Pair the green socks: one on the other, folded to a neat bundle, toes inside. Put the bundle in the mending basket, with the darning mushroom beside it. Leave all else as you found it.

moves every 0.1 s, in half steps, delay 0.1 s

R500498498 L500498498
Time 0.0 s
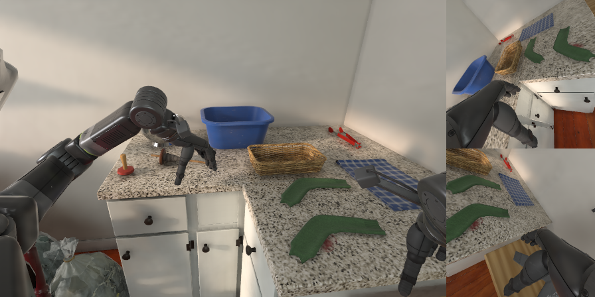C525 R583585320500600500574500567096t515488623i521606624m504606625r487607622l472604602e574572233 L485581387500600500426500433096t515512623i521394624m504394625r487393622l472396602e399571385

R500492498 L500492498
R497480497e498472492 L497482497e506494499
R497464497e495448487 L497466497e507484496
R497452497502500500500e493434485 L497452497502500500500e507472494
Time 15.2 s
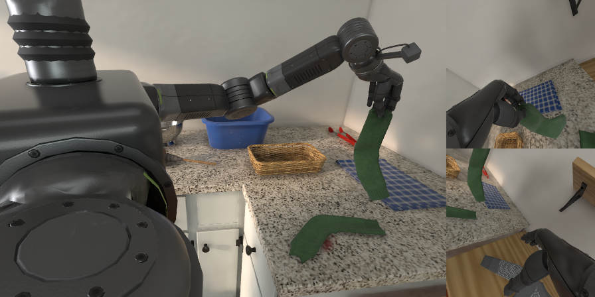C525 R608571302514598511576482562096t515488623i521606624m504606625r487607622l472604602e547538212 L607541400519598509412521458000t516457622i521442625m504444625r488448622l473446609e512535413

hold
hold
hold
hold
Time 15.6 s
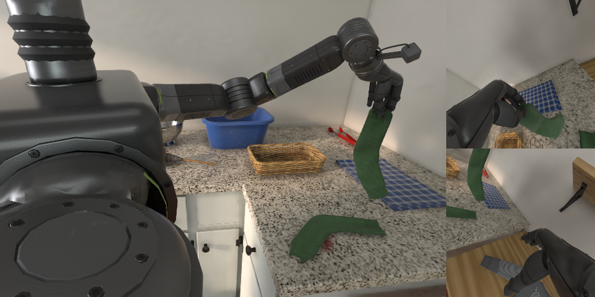C525 R608571302514598511576482562096t515488623i521606624m504606625r487607622l472604602e547538212 L607541400519598509412521458000t516457622i521442625m504444625r488448622l473446609e512535413

hold
hold
hold
hold
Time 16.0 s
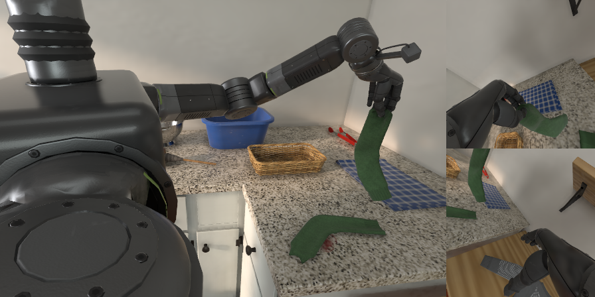C525 R608571302514598511576482562096t515488623i521606624m504606625r487607622l472604602e547538212 L607541400519598509412521458000t516457622i521442625m504444625r488448622l473446609e512535413

hold
hold
hold
hold
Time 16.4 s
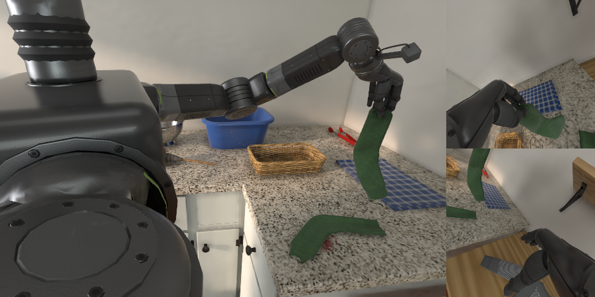C525 R608571302514598511576482562096t515488623i521606624m504606625r487607622l472604602e547538212 L607541400519598509412521458000t516457622i521442625m504444625r488448622l473446609e512535413

L498498500500502500500
L498498498500506500500
L499498496500510498500
L501500496500518498500
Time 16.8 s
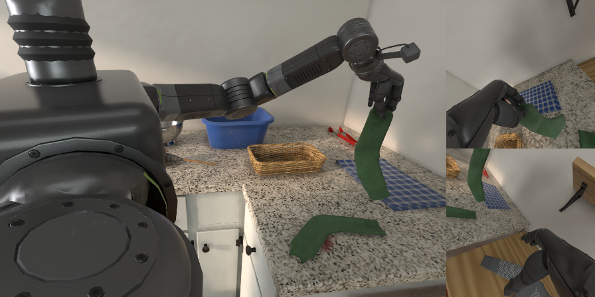C525 R608571302514598511576482562096t515488623i521606624m504606625r487607622l472604602e547538212 L608541399519598508410521461000t516457622i521442625m504444625r488448622l473446609e511536413

L503500493500524498500
L505500493500532498500
L506502490500536498500
L506502490500540498500
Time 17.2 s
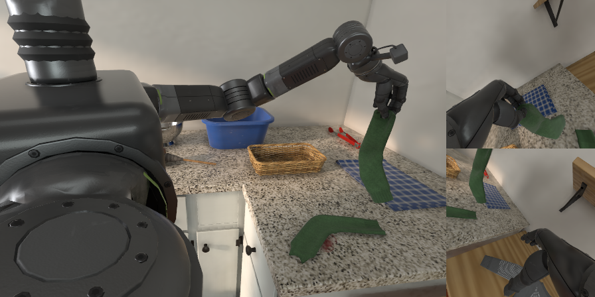C525 R608571302514598511576482562096t515488623i521606624m504606625r487607622l472604602e547538212 L609541397521598504404522481000t516457622i521442625m504444624r488448622l473446609e510537415

L506502489499540496500
L504500489499540496500
L504502489500540498500
L504502491500540498500
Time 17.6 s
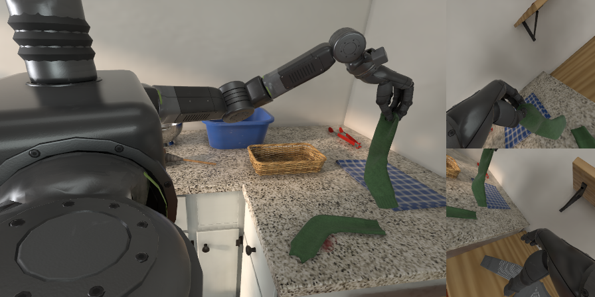C525 R608571302514598511576482562096t515488623i521606624m504606625r487607622l472604602e547538212 L611542394523597498403523508000t517457622i521442625m504444624r488448622l473446609e510538415

L504504491499540496500
L500506490499534496500
L495512489500528498500
L487518487500522498500e499508504
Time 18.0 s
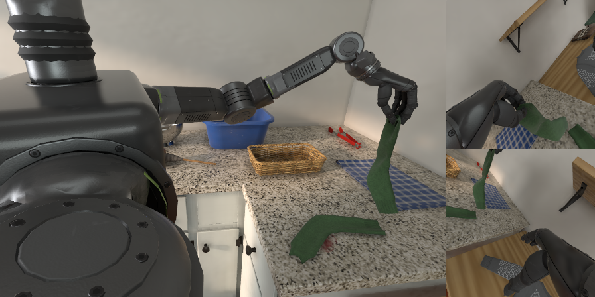C525 R608571302514598511576482562096t515488623i521606624m504606625r487607622l472604602e547538212 L612544391523597491409525534000t517457622i521442625m504444624r488448622l473446609e511539414

L478526482500518500500
L467532481
L458538478500504502500
L450542476501498504500
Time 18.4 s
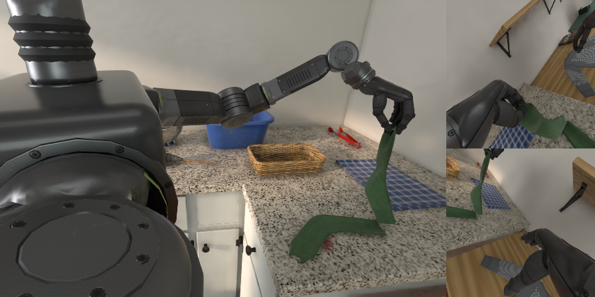C525 R608571302514598511576482562096t515488623i521606624m504606625r487607622l472604602e547538212 L606550387523597490411525539000t517457622i521442625m504444624r488448622l473446609e507545417

L441544476501492504500
L440548476501488504500
L440550478501484506500
L448546479501482506500
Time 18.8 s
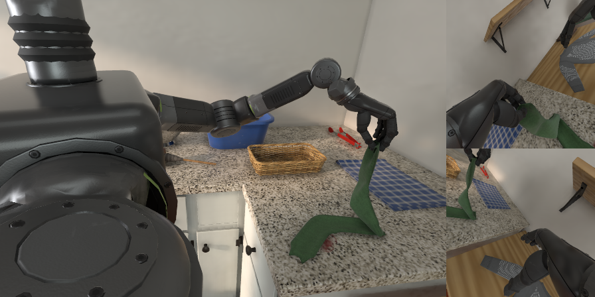C525 R608571302514598511576482562096t515488623i521606624m504606625r487607622l472604602e547538212 L595560383520598493408522532000t517457622i521442625m504444624r488448622l473446609e500555422

L457540483501482504500
L466532487501486504500
L476520491500490502500
L485510495
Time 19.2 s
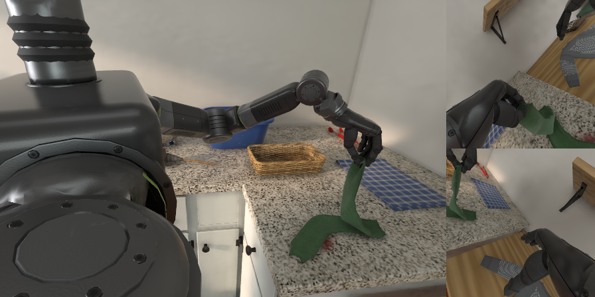C525 R608571302514598511576482562096t515488623i521606624m504606625r487607622l472604602e547538212 L588567380519598496405519523000t517457622i521442625m504444624r488448622l473446609e496560424

hold
L497498503500500502500
hold
hold
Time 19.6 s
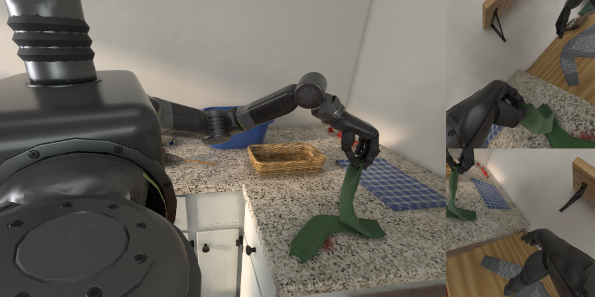C525 R608571302514598511576482562096t515488623i521606624m504606625r487607622l472604602e547538212 L588568380518598496404519522000t517457622i521442625m504444624r488448622l473446609e496560424

L498498500
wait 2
L489506498500492500500
L480516494500484502500
L469528488501472504500
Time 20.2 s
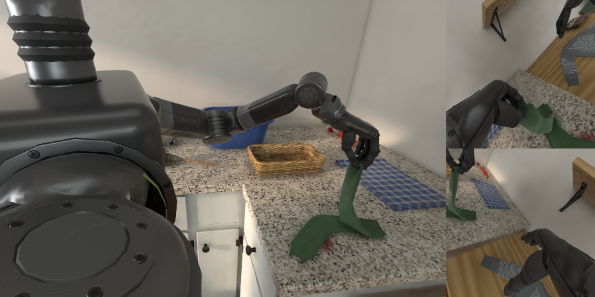C525 R608571302514598511576482562096t515488623i521606624m504606625r487607622l472604602e547538212 L587569379518598497403518519000t517457622i521442625m504444624r488448622l473446609e495562424

L460534486499464506500
L457538483499460506500
L457540483499460506500
L462538484499462506500
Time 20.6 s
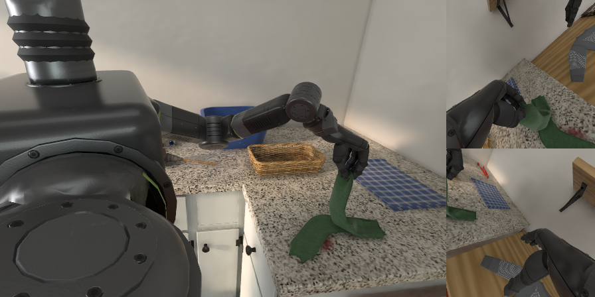C525 R608571302514598511576482562096t515488623i521606624m504606625r487607622l472604602e547538212 L579576376515599500401515494000t516457622i521442625m504444624r488448622l473446609e494567421

L462540484499460506500
L464540483499460506500
L465540481499460506500
L468540483497460507500e512520469
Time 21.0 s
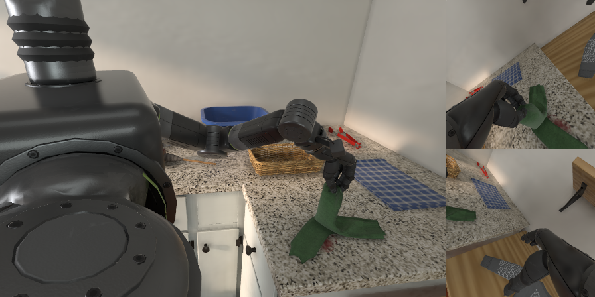C525 R608571302514598511576482562096t515488623i521606624m504606625r487607622l472604602e547538212 L572585373510599503406510467000t516457622i521442625m504444624r488448622l473446609e495573415

L469538482497462507500e511520467
L467542481497462507500
L465546479497462507500
L462552476497464507500e501528465
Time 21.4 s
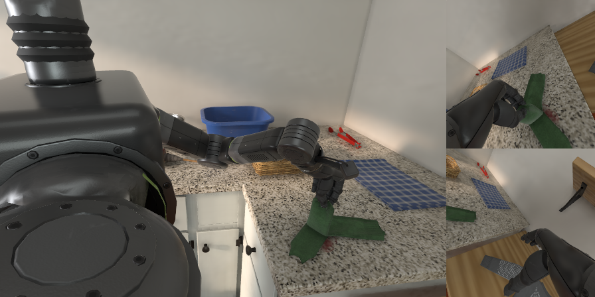C525 R608571302514598511576482562096t515488623i521606624m504606625r487607622l472604602e547538212 L565595368504600503421505439000t515457622i521442625m504444625r488448622l473446609e496579408

L461556472497468505500e507504486
L463558471500474502500e513484503
L466554475502482500500e516476507
L475542479503490497500e513482503
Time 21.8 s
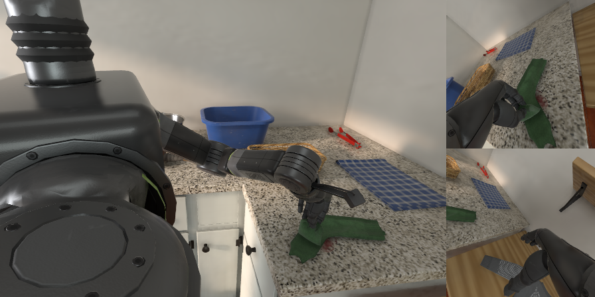C525 R608571302514598511576482562096t515488623i521606624m504606625r487607622l472604602e547538212 L558606363502600503432504426000t515457622i521443625m504444625r488448622l473446609e498577407

L482530485505496495500i499507498e508492498
L488512490t501497499i500504499m500500499r500498500l500497500e505494497
L490502492t500504501i500501500m500498500r500494500l500494500e506492499
L492496493t500513502i500493500m500491501r500488500l499489500e511484502
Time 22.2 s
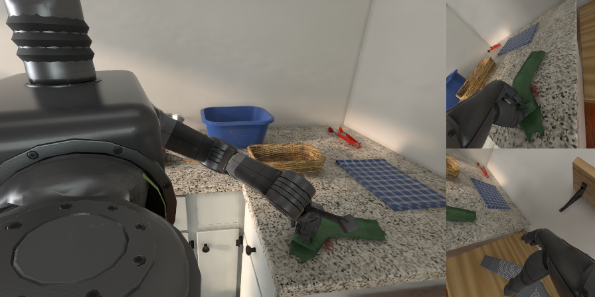C525 R608571302514598511576482562096t515488623i521606624m504606625r487607622l472604602e547538212 L555611360505600506435507424000t515458623i521443625m504443624r488447622l473444609e499576407

L492494493t500509502i500497500m500496501r500494500l500494500e515478505
L490492494t500512501i500492500m500493500r500492500l500492500e517474504
L490494492t500504500i500498500m500499500r500498500l501497500e515478503
L490494492t500507500i500493500m500494500r500493500l500493500e515478501
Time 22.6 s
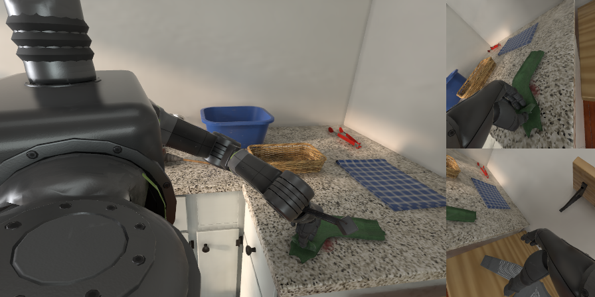C525 R608571302514598511576482562096t515488623i521606624m504606625r487607622l472604602e547538212 L554610358505600505435507425018t515470624i521437625m504437625r488437622l472435609e502571408

L490494492t500502500i500498500m500498500r500498500l500498500e514478499
L490492494t500507500i500493500m500493500r500493500l500493500e514478499
L490490494t500502500i500498500m500498500r500498500l500498500e515476501
L490480494t500507500i500493500m500493500r500493500l500493500e520464500
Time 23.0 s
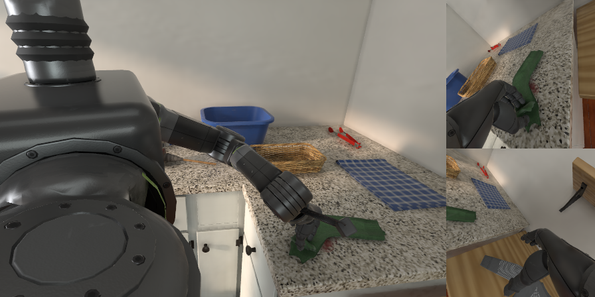C525 R608571302514598511576482562096t515488623i521606624m504606625r487607622l472604602e547538212 L552609357505600505435507424029t515475624i521431625m504431625r488431622l472429609e505567408

L493470495t500510500i500490500m500490500r500490500l500490500e523454501
L496476499t500511500i500490500m500490500r500490500e516464500
L496490501t500507500m500493500r500493500l500493500
hold
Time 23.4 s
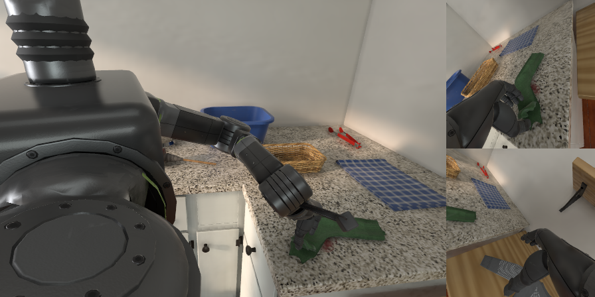C525 R608571302514598511576482562096t515488623i521606624m504606625r487607622l472604602e547538212 L552605356505600505435507425050t515486624i521421625m504421625r488420622l472418609e508560409

Ll500499500
hold
L496512499e503500495
L493534497500498500500e505498495
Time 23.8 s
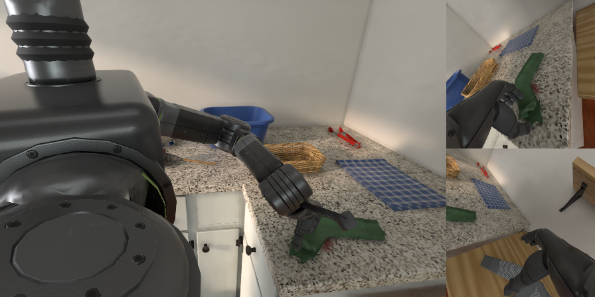C525 R608571302514598511576482562096t515488623i521606624m504606625r487607622l472604602e547538212 L551606356504600505435507424052t515487624i521420625m504420625r488419622l472417609e508560409

L493548497e503502493
L496546499e499510494
L498532500t500498500r500503500l500503500e497512497
L499516504t501494500i500503500m500501500
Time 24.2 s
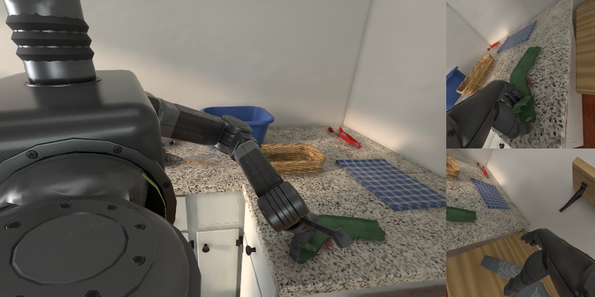C525 R608571302514598511576482562096t515488623i521606624m504606625r487607622l472604602e547538212 L551615355504600505435507424052t514487624i521420625m504420625r488420622l472418609e508561408

L502506508t502489499i500505500m500503500r500506500l500505500
L502506510t502484498i500507499m500504499r500504500
L505506511t501487499i500504500m500503500r500503500l500503500
L505504511t501487498i500506499m500504499r500504500l500504500
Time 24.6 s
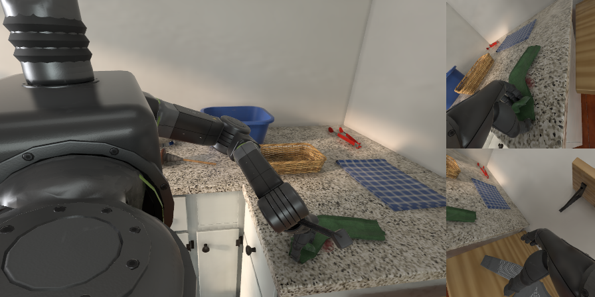C525 R608571302514598511576482562096t515488623i521606624m504606625r487607622l472604602e547538212 L552615356504600505435506424037t515476623i521426625m504423624r488425622l472423609e507561409

L504504509t500494499i500504500m500504500r500504500l500505500
L504504509t501491499i500505500m500504500r500505500l500505500
L502502510t500497500r500504500l500504500
L502502510t500494499i500504499m500503500r500504500l500503500
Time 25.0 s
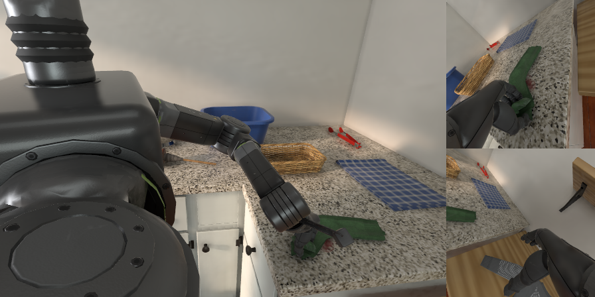C525 R608571302514598511576482562096t515488623i521606624m504606625r487607622l472604602e547538212 L553615357505600505435507424022t516468622i521433624m504429624r488431622l472429609e507561409

L502502510t500498500i500502500m500502501r500504500l500504500
L504502509t499506502i500498501m500499501r500502500l500502500
L504502507t499504503i500502502m500503502r500505500l500505500
L502504508t499502502i500506502m500508502r500505500l500506500
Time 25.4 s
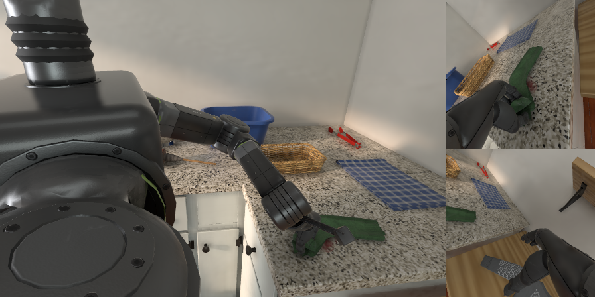C525 R608571302514598511576482562096t515488623i521606624m504606625r487607622l472604602e547538212 L554615359505600506435507424021t515469623i521435625m504432624r488434622l472432609e507561410

L499504506t500499501i500505501m500510501r500505500
L499506504t500497500i500505500m500505500r500505500l501506500
Lt500495500i500506500m500506500r500505500l501506500
Lm500505500r500505500l500506500
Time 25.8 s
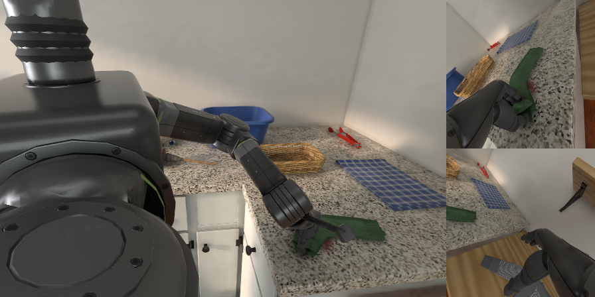C525 R608571302514598511576482562096t515488623i521606624m504606625r487607622l472604602e547538212 L555615359505600505436507424013t515468625i521441626m504440625r488441622l473440610e507560410

Lt500495500i500506500m500505500r500506500l500506500
Lt499495500i500507500m500505500r500505500l500506500
Lt499495500i500507499m500505500r500506500l500506500
Lt500494500i500507499m500505500r500506500l500506500
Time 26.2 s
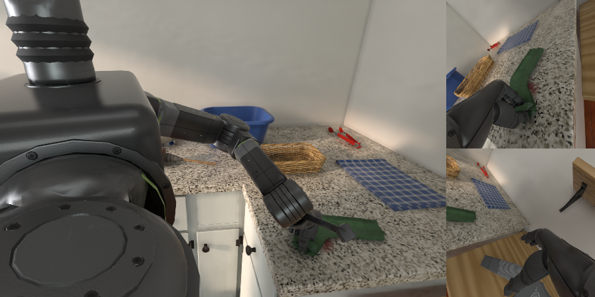C525 R608571302514598511576482562096t515488623i521606624m504606625r487607622l472604602e547538212 L555615359505600506436508424002t515464625i521448626m504446625r488447622l472447610e507560410

Lt500493499m500505500r500506500
Lt500494499i500503499m500501500
Lt500489497i499506498m500502499
Lt501483494i499509496m500504498
Lt501480493i499511496
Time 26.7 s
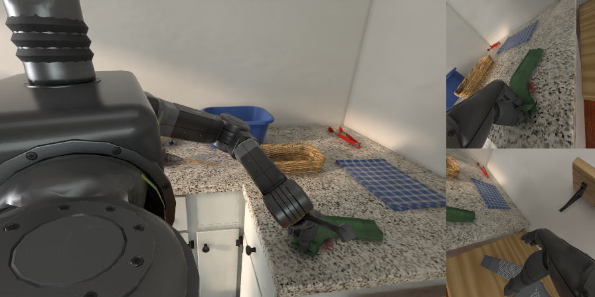C525 R608571302514598511576482562096t515488623i521606624m504606625r487607622l472604602e547538212 L555615359505600506436507424000t515463626i521449626m504448625r488453622l472451610e507560410

L497492503498502502500t501481493
L503466505495506505500
L515442513492514508500m501504498e498460527
L525432521488520511500e494448536
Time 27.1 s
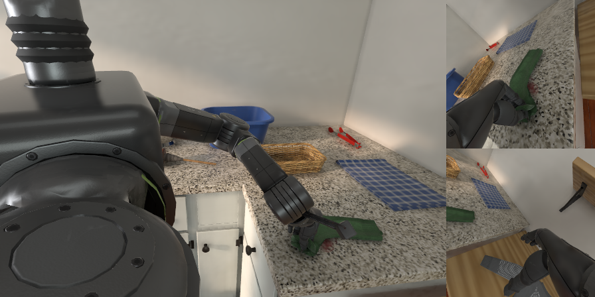C525 R608571302514598511576482562096t515488623i521606624m504606625r487607622l472604602e547538212 L555611360502600503433504426000t516462625i522449626m503450625r488453622l472451610e506557413

L532442526487524513500e490452537
L539456530485526516500
L546472533484530520500
L550490534486530519500
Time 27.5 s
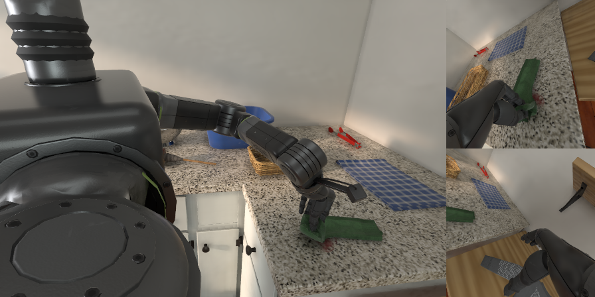C525 R608571302514598511576482562096t515488623i521606624m504606625r487607622l472604602e547538212 L563601365492599494422490439000t516461625i522449626m504450625r488453622l472451610e504548420

L548508530486528519500
L543522529488528519500
L539530526489526517500
L532538524491522514500
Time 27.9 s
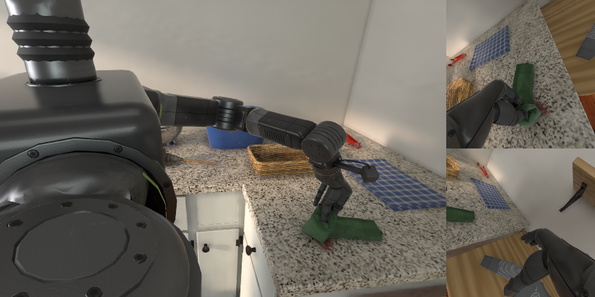C525 R608571302514598511576482562096t515488623i521606624m504606625r487607622l472604602e547538212 L572603371475596489414473457000t516461625i522449626m504450625r488453622l472451610e504548420

L522534516494516510500t501485495i498508497m500501499r500498500l500498500
L510518510497508505500t500497498i499497500m500492501r499488501l498491501
L503504503t499512499i499484501m500486500r499479500l499480501
L498498502t500517499i499483500m500482500r500478500l500477500
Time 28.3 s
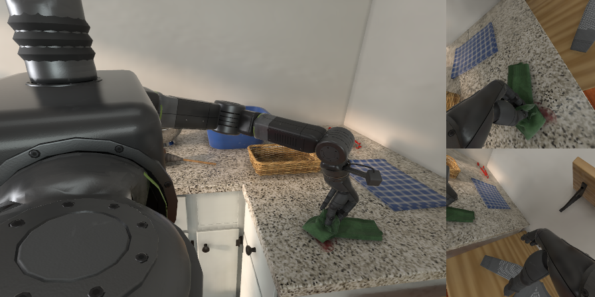C525 R608571302514598511576482562096t515488623i521606624m504606625r487607622l472604602e547538212 L576609373468594487412465467000t515462625i522448626m504446625r487447622l471446610e505550418

Lt500518500i499480498m500485500l501485499
Lt500509500i500489498r501493499l501492499
Ll501497499
Li500499500
